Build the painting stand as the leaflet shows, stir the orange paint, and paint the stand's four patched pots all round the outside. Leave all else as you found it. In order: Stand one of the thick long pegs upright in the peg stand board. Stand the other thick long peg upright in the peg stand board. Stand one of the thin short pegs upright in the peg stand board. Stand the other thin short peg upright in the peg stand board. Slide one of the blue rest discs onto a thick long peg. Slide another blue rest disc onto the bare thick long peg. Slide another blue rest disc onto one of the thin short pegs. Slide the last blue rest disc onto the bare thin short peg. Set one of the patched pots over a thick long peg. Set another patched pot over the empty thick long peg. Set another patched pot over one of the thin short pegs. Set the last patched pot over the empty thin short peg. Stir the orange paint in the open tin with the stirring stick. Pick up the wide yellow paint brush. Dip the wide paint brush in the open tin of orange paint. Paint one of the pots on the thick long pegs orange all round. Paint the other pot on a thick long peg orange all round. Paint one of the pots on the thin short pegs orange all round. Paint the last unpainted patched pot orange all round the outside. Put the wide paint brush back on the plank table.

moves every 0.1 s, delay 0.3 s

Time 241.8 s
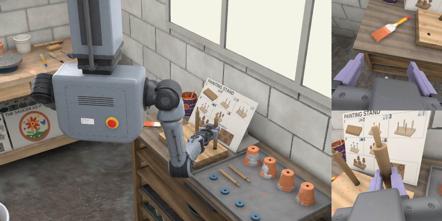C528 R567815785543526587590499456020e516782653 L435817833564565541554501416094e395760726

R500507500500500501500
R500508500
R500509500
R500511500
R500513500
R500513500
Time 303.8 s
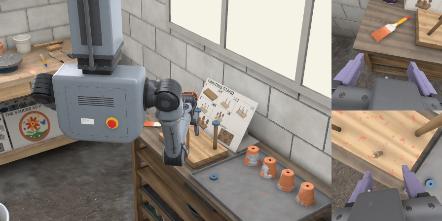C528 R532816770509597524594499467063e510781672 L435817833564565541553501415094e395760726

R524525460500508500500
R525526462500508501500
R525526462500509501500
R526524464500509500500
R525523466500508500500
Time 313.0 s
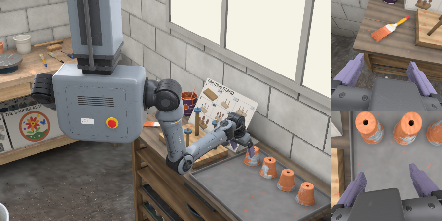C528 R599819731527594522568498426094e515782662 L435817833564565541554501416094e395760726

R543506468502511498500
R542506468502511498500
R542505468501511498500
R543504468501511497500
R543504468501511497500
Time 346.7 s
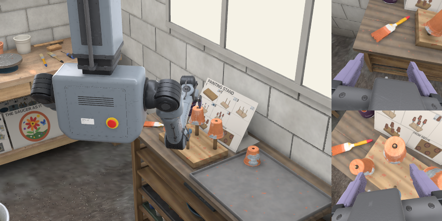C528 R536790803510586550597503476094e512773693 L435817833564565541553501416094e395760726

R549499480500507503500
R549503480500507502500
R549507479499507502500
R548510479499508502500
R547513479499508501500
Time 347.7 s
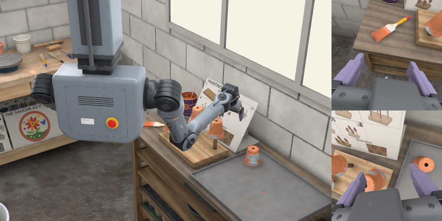C528 R589796779516588545586510450094e519772692 L435817833564565541554501416094e395760726

R528539478498509496500
R522541479498509496500
R516537481498509496500
R510528486499507496500
R506517492499504497500
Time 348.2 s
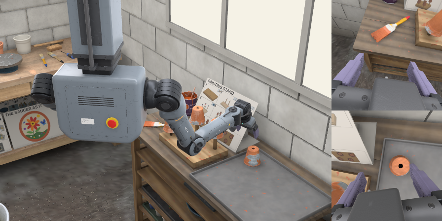C528 R608815766526589538576505436094e527773684 L435817833564565541554501416094e395760726

R502507498
R500501500
hold
hold
R503510503
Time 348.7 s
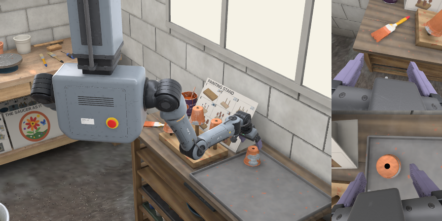C528 R612826761534588533571500429094e530775678 L435817833564565541554501416094e395760726

R506520507
R507523507500500501500
R507524506
R504523504
R501520502
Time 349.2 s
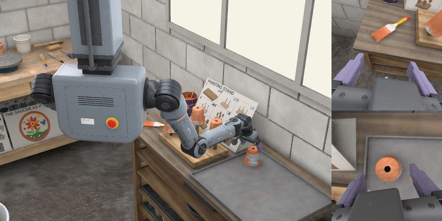C528 R613831763533588533571500429094e531774680 L435817833564565541554501416094e395761726

R500511500
R500503500
hold
R500500500500500500460
R500500500500500500460
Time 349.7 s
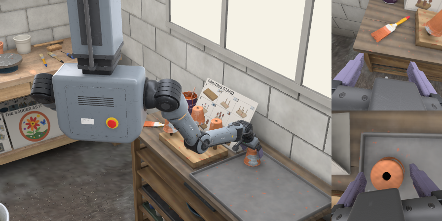C528 R615841764533588533571500429094e535770684 L435817833564565541554501416094e395761726

R500500500500500500460
hold
R500500500500500500460
R500500500500500500460
R500500500500500500490
R500500500500500500490
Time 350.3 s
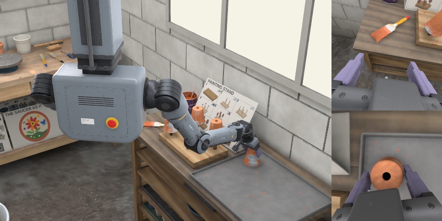C528 R615841764533588533571500429065e535770684 L435817833564565541554501416094e395760726

R500500500500500500490
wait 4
R499488500
R499475500
R496462501501499499500
R491452502501497499500
R486449501501495499500
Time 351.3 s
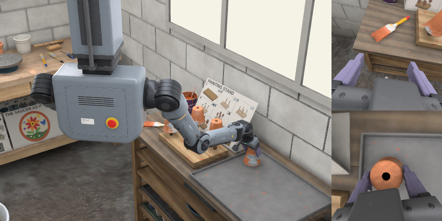C528 R615839764533588533571500429065e534771683 L435817833564565541554501416094e395761726

R483449502502495498500
R480450502502495498500
R477451503502494499500
R474453505502493499500
R470455506502493498500
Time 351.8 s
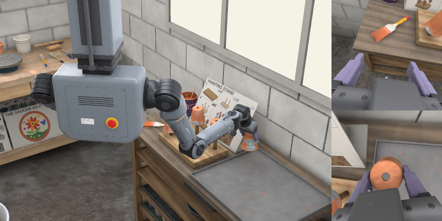C528 R609814764533587537575500434065e528775679 L435817833564565541553501416094e395760726

R465459507502492498500
R461463507503491498500
R456469509503491499500
R452476510502491499500
R449484512502491499500
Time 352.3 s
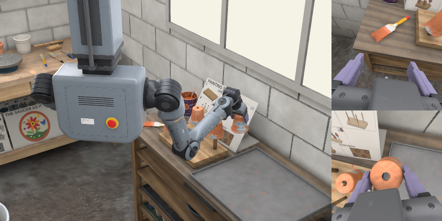C528 R593789767530585544583500444065e520777680 L435817833564565541554501416094e395760726

R448492513501490499500
R447501514500490500500
R448509514499491501500
R450516514498491501500
R452522515497492501500
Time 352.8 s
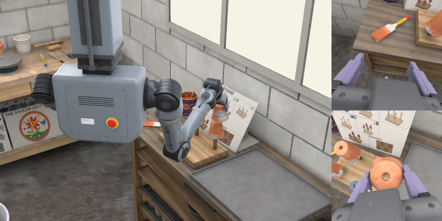C528 R566778773524582552591499459065e510779679 L435817833564565541554501416094e395760726

R456526515495493502500
R461528513494493503500
R471524510496495502500
R480518507497496502500
R490509504498498501500
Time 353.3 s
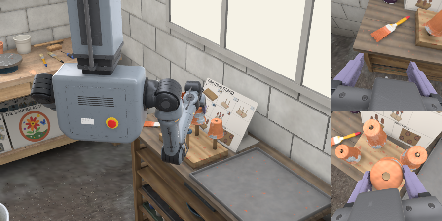C528 R539788781514585550597499474065e508780676 L435817833564565541554501416094e395760726

R496502502
hold
hold
R500508500
R501517501
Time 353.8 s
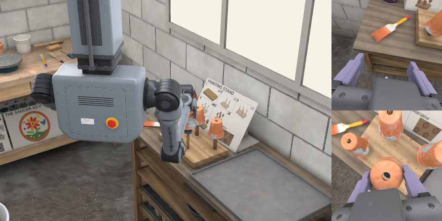C528 R530796785509588546598501480065e507780677 L435817833564565541554501416094e395761726

R501525500
R500529500
R500530500
R500528500
R500523500
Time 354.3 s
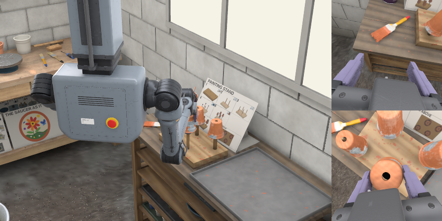C528 R530803785509588546598501480065e507780675 L435817833564565541554501416094e395760726

R500517499
R500511500
R500509500
R500510500
R500511500
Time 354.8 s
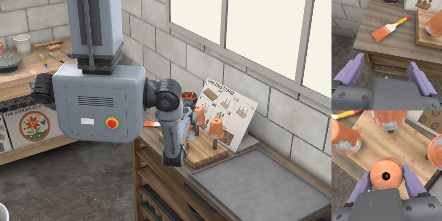C528 R530817785509588546598501480065e509781671 L435817833564565541554501416094e395760726

R500507500e505499500
hold
hold
hold
hold
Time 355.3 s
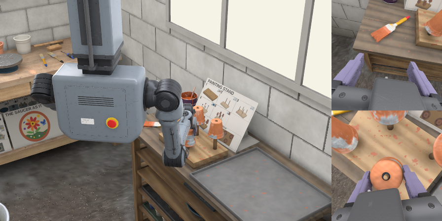C528 R530823785509588546598501480065e510781671 L435817833564565541554501416094e395760726

hold
R500501500499500500520 L491501501498497500500
R500499500 L479502501497494501500
R500489499500500500500 L467503501495490501500
R500477499500499500525 L458503500493486501500
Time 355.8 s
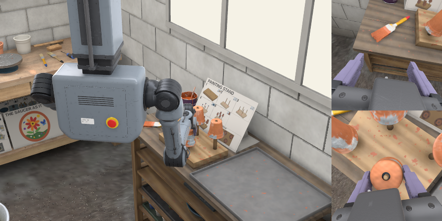C528 R530823785509588546598501480065e510781671 L435817833564565541554500416094e395760726

R502466504500496499500 L453503499493484502500
R504459510500492499500 L452503497493483502500
R507461517500487498500 L454502494494483502500
R509466524500483498500 L454501491494483502500
R511470528501482499500 L456501488494482501500e502512483
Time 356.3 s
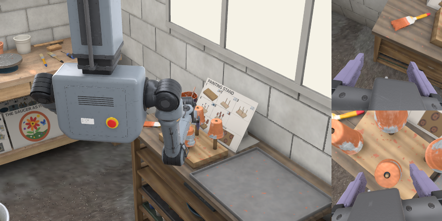C528 R531811786508588546599500484094e509780673 L413819833551571548573493432094e393765722

R511472530501482499500 L457500487495482501500e502511482
R512475530501482500500 L459500484495482501500e500511481
R511477530502482501500 L460499483496482501500
R510480530502482502500 L461499481496482501500
R509483529503482502500 L461499479496482501500
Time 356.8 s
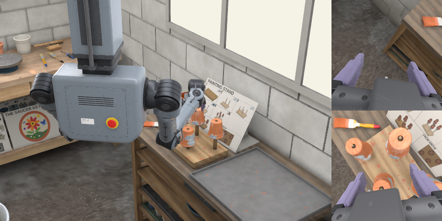C528 R536793800494588547599497517094e503772694 L388819828532578554591489461094e392771713

R506484527504482503500 L462498478497482501500
R503486524505483504500 L463497477497482500500
R500487521505483504500 L463496475496482499500
R498488517506484505500 L463496475497482500500
R496490513506487505500 L464496474497482500500
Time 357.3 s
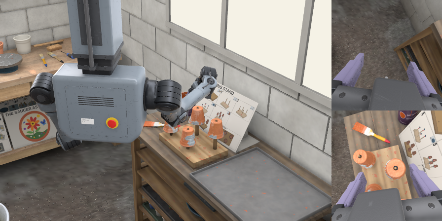C528 R541783816473584547586500550094e509754716 L366818816511582556599489496094e390777702

R494493508505490504500 L465495472497482499500
R496496504503494502500 L466494473497482499500
L469495474497483499500
L475496479497487498500
L482497486498491499500
